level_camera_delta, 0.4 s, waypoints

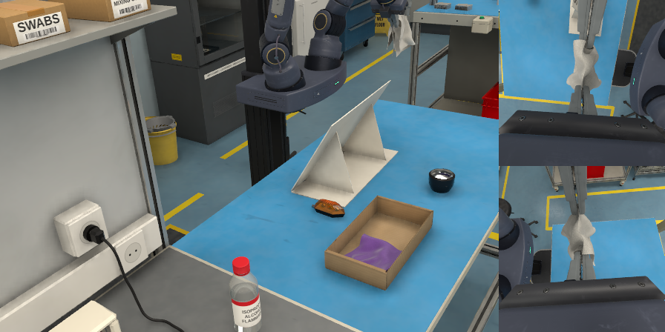R 470 457 1843, 35 80 48, 81 0 -59, 2. L 524 439 1917, -12 98 -16, -81 0 59, 2. Base. Camera 880, -4 47 88, 100 8 0

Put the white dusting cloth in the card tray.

R499500499500500500498 L499500499500500500498 B522429500
